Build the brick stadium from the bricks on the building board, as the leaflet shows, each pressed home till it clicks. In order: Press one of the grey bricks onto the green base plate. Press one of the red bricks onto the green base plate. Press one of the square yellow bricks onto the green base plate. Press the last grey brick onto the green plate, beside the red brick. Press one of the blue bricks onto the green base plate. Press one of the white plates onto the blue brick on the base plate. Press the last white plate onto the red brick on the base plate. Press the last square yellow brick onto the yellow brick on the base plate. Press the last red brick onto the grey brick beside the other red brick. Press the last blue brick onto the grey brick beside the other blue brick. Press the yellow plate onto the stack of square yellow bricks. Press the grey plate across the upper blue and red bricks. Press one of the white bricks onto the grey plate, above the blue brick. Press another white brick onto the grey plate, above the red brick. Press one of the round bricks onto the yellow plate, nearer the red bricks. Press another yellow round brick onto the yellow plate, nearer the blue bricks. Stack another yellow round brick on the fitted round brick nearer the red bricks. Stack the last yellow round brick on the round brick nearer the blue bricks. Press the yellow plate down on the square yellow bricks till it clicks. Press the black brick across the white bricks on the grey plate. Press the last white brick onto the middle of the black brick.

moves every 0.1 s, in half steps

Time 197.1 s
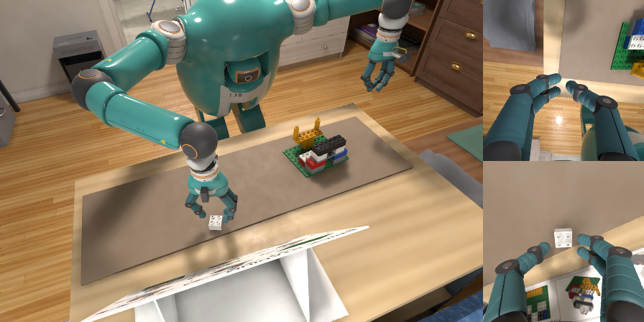C544 R476650354501600499600499494042t500470646i512529647m488529647e411584394 L596625453500600499409500459007t500512645i512489647m488488647e624575522

R499536502
R500526500
R500516500
hold
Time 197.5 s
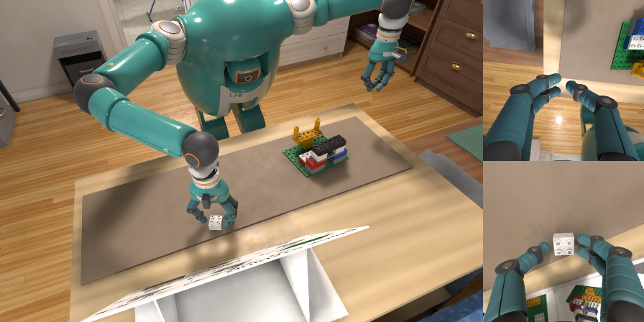C544 R476656355501600499600499494042t500470646i512529647m488529647e411587394 L596625453500600499409500459007t500512645i512489647m488488647e624575522

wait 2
Rt500509500i500491500m500492500
R500500500t500512500i500488500m500488500
Rt500512500i500488500m500488500
Rt500503499i500498499m500498499
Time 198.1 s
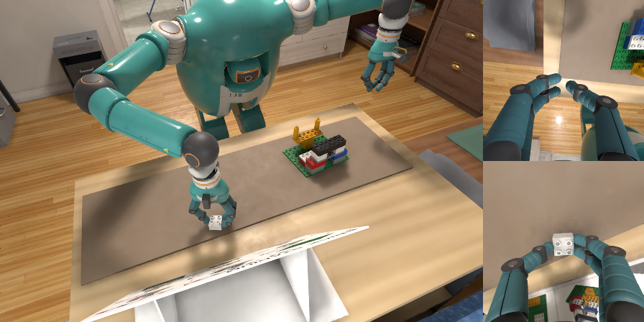C544 R476656355501600499600499494028t500477646i512522647m488522647e411587394 L596625453500600499409500459007t500512645i512489647m488488647e624575522

R500502500t500513494i500491496m500491496
R500498500t500523489i500483493m500484493
R502476501t500527487i500479492m500480492
R509450505t500525488
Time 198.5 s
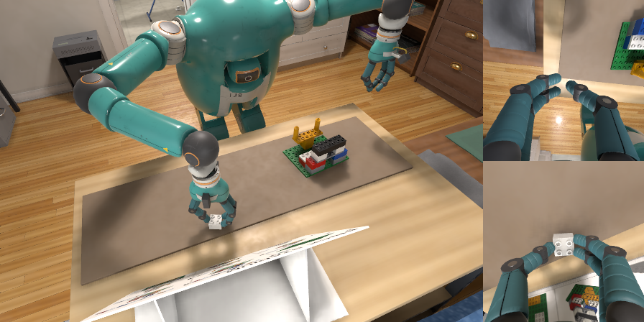C544 R476654355501600499600499494026t500479645i512522646m488522646e411586394 L596625453500600499409500459007t500512645i512489647m488488647e624575522

R528432519500494500500t500526488i500478492m500478492e513466498
R550424534500490500500
R575430548500486500500
R591442559502482501500
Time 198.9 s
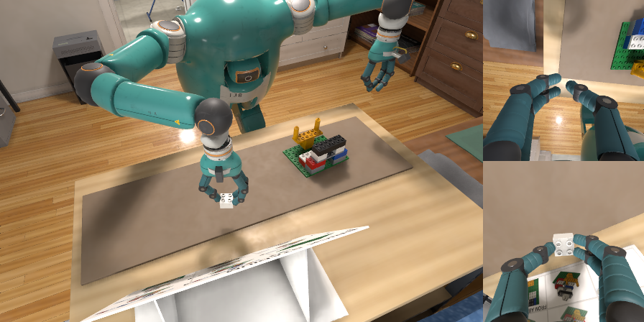C544 R486639361501600499600499501025t500479645i512522646m488522646e416580393 L596625453500600499409500459007t500512645i512489647m488488647e624575521

R596456562502480501500
R600464563501480498500e574486489
R600472563501480498500e580486493
R602476564501480498500e587488497
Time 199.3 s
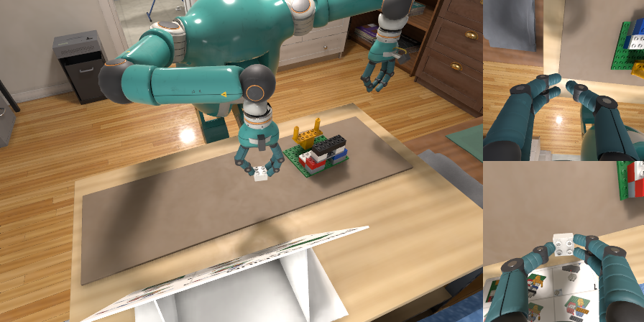C544 R507631375501600499599499516025t500479645i512522646m488522646e433577390 L596625453500600500409500459007t500512645i512489647m488488647e624576521

R604480565501480498500e591488502
R603488566502480501500
R603490566501480498500
R603492566501478498500
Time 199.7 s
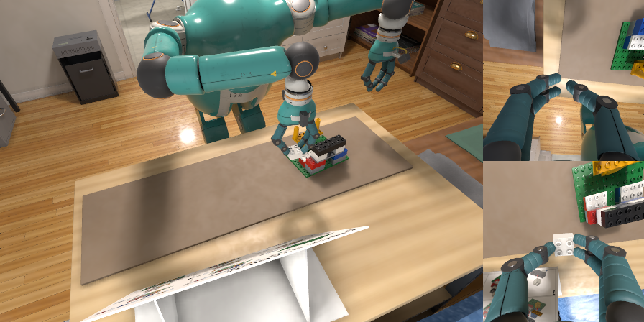C544 R530627390502600500595498530025t500479645i512522646m488522646e454576392 L596625453500600499409500459007t500512645i512489647m488488647e624575521

R600496563501480498500
R595504560501482498500e595498533
R581510551501484498500e576496533
R563514540501486498500e560506529
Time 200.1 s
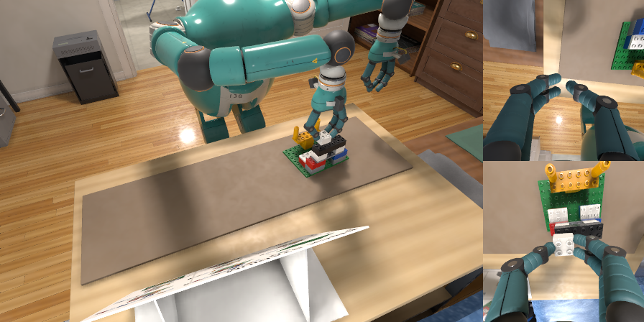C544 R548628402502600501591498542025t500479645i512522646m488522646e474576399 L596625453500600500409500459007t500512645i512489647m488488647e624576521

R537518522
R512530508
R502518501
hold
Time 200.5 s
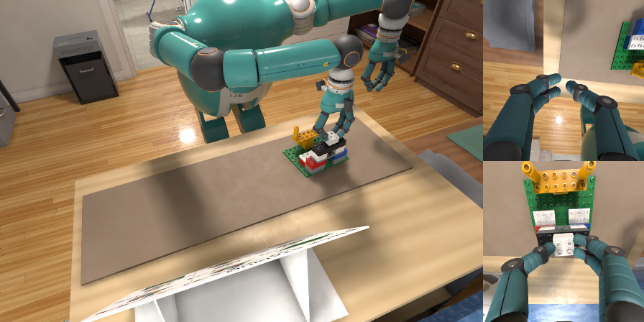C544 R555632406503600502588497547025t500479645i512522646m488522646e478578401 L596625453500600499409500459007t500512645i512489647m488488647e624575521

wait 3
R500500500
hold
hold
R500502500
R499504498
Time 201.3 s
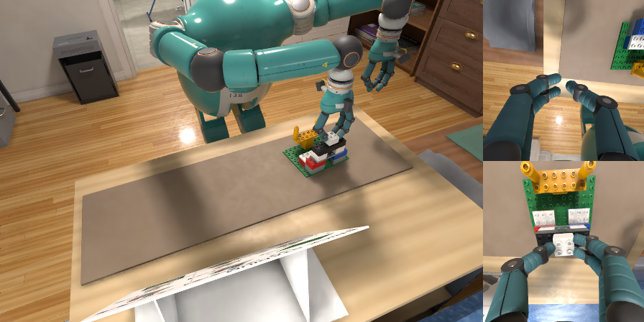C544 R555632406503600502588497546025t500479645i512522646m488522646e478578401 L596625453500600499409500459007t500512645i512489647m488488647e624575521

R499504498
R501504498
R500506500
R500508500
R500512500
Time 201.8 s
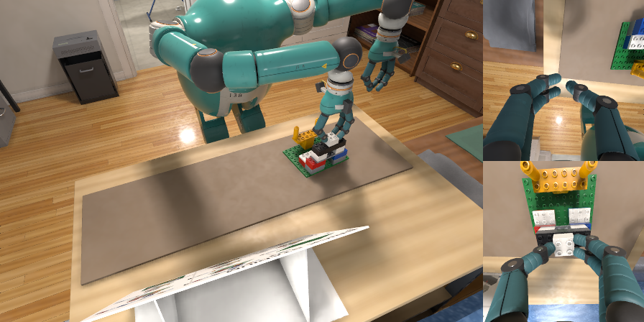C544 R555633406503600501588497546025t500479645i512522646m488522646e478579400 L596625453500600499409500459007t500512645i512489647m488488647e624575521

R500516500t500525489i500478491
R500520500
R500524500
R500526500
hold
Ri500479493m500479493
hold
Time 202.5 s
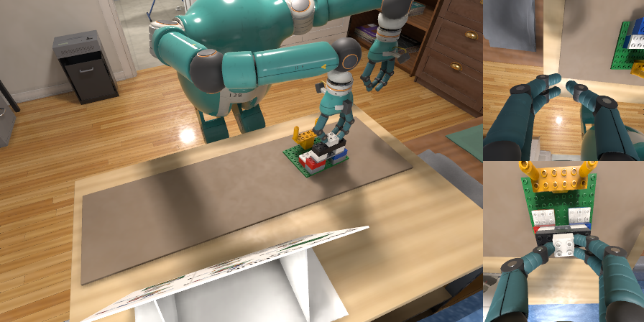C544 R555633406504600501589496546025t500479644i512521646m488522646e478579400 L596625453500600499409500459007t500512645i512489647m488488647e624575521

R500516500
R500508500
R500508500
hold
R499508502
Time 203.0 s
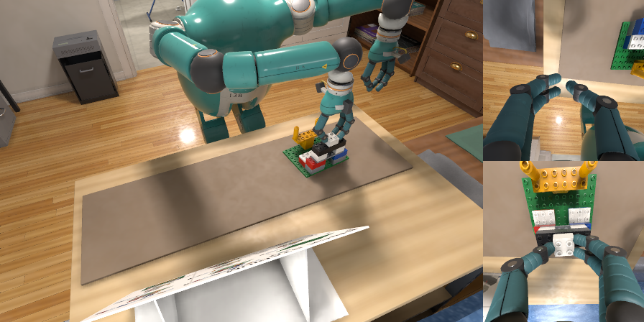C544 R555633406503600501588497546025t500479644i512522646m488522646e478579400 L596625453500600499409500459007t500512645i512489647m488488647e624575521

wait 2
R500502500
R500498500
R499498502
R499500502499500498500
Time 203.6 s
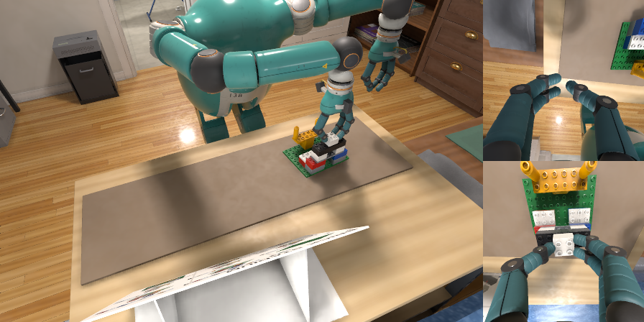C544 R555633406503600502588497547025t500479645i512522646m488522646e478579401 L596625453500600499409500459007t500512645i512489647m488488647e624575521

hold
R500504500501500498500
R500506500
R500508500
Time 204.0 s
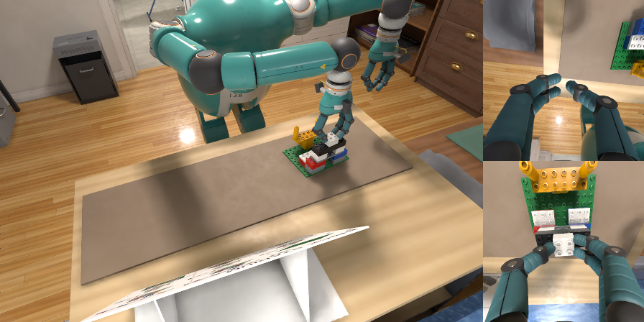C544 R555633406505600501588495547025t500479645i512522646m488522646e477579400 L596625453500600499409500459007t500512645i512489647m488488647e624575521

R500512500
R500516500
R500520500
R500520500
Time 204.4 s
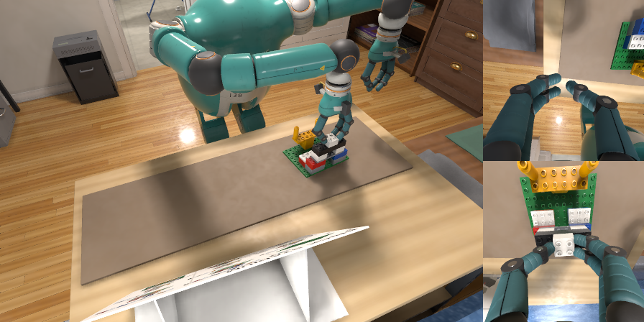C544 R555634406505600501588495546025t500479644i512522646m488522646e477580400 L596625453500600499409500459007t500512645i512489647m488488647e624575521

R500520500
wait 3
R500510500
R500502500
hold
R500502500
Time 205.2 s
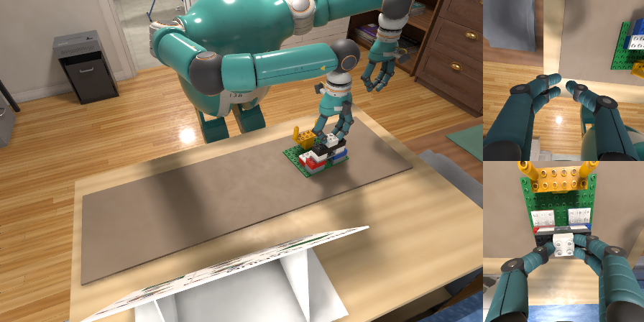C544 R555634406505600501588495546025t500479645i512522646m488522646e477580400 L596625453500600499409500459007t500512645i512489647m488488647e624575521

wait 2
Rt500514495i500489497m500489497
Rt500501500i500499500m500499500
R500500500t500498500i500501500m500501500
R500498500t500497500i500503500m500503500
R500480500t500497500i500503500m500503500
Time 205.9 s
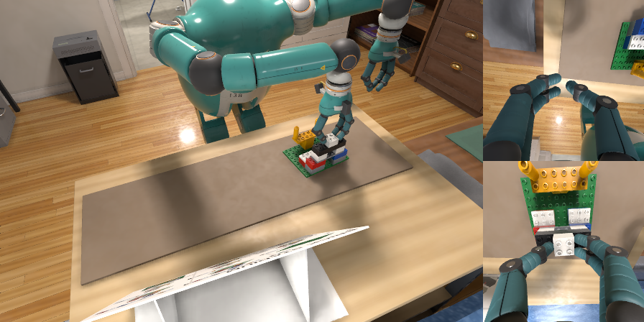C544 R555634406504600501588496546031t500476645i512524647m488525647e477580400 L596625453500600499409500459007t500512645i512489647m488488647e624575521

R498460499t500492500i500508500m500508500e497470503
R484446499500502500500t500484500i500515500m500515500e486464498
R462446501t500482501i500517500m500516500
R429454500499502502500
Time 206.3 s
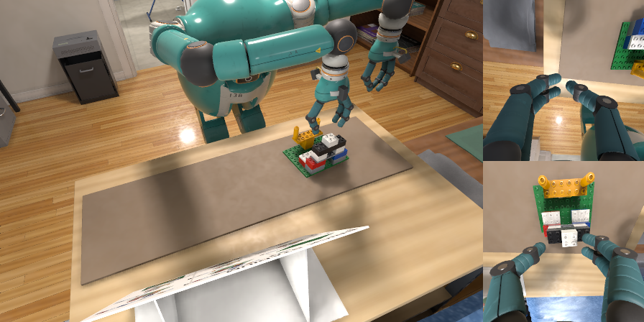C544 R551624406505600501589495546056t500463645i512536647m488536647e473574399 L596625453500600499409500459007t500512645i512489647m488488647e624575521

R400466499t500493500m500507500
R385478501499502502500
R379488501501504504500i500501500e391488474
R379496501501504504500t500499500e388490483
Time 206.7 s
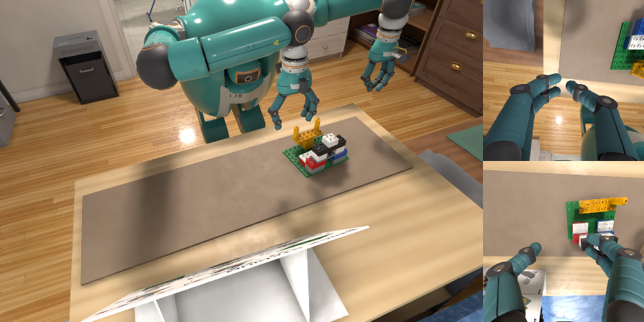C544 R527618406503600500590497544069t500457645i512543647m488543647e452571393 L596625453500600499409500459007t500512645i512489647m488488647e624575522

R379502501501502504500
R382508502501502504500
R387514502501504504500
R404518500
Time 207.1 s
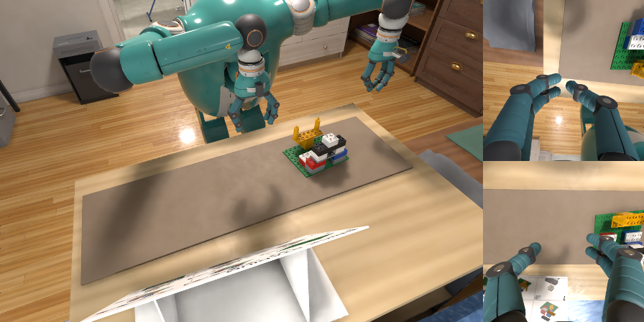C544 R499620406501600499591499542070t500456646i512543647m488543647e428571392 L596625453500600499409500459007t500512645i512489647m488488647e624575522

R425520500501502502500
R456522501
R479524500
R494516500
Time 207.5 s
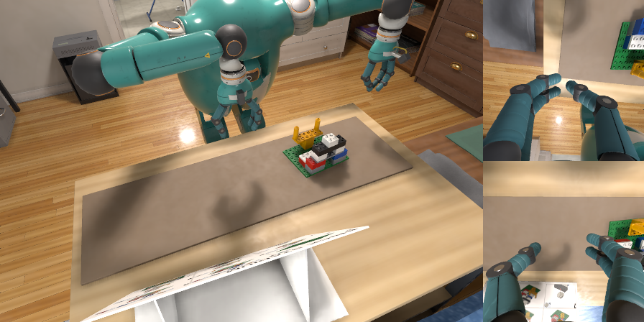C544 R491624406501600500591499541070t500456646i512543647m488543647e417573394 L596625453500600499409500459007t500512645i512489647m488488647e624575522

hold
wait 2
Lt500509500i500492500m500492500
Lt500517500i500483500m500484500
Lt500521500i500479500m500480500
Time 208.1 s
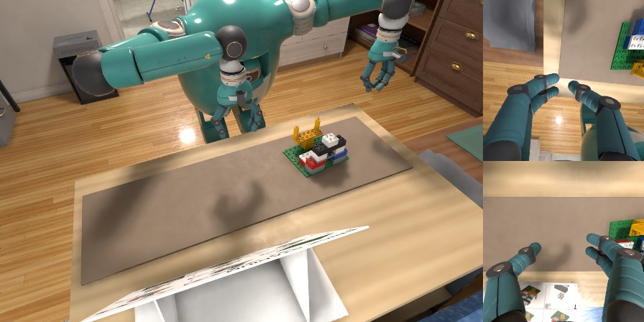C544 R491625406500600500591500541070t500456646i512543647m488543647e417574394 L596625453500600499409500459020t500519646i512483647m488483647e624575521

Lt500515500
Lm500491500
hold
Li500499500
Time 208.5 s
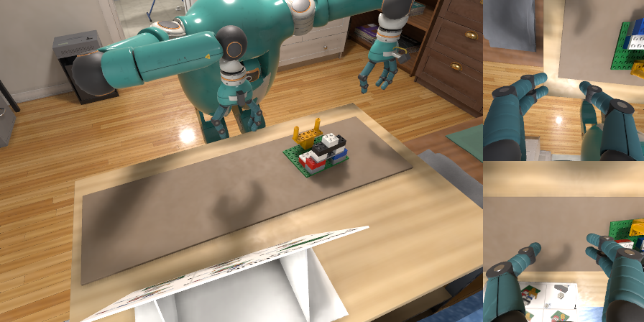C544 R491625406500600500591500541070t500456646i512543647m488543647e417574394 L596625453500600499409500459050t500534646i512467647m488468647e624575521

hold
hold
hold
hold
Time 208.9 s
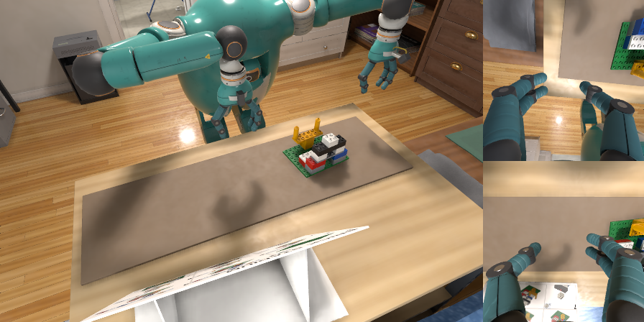C544 R491625406500600500591500541070t500456646i512543647m488543647e417574394 L596625453500600499409500459050t500534646i512467647m488467647e624575521

hold
hold
hold
hold
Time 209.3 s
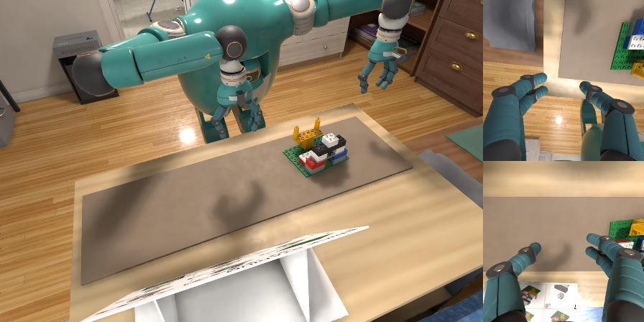C544 R491625406500600500591500541070t500456646i512543647m488543647e417574394 L596625453500600499409500459050t500534646i512467647m488467647e624575521

done
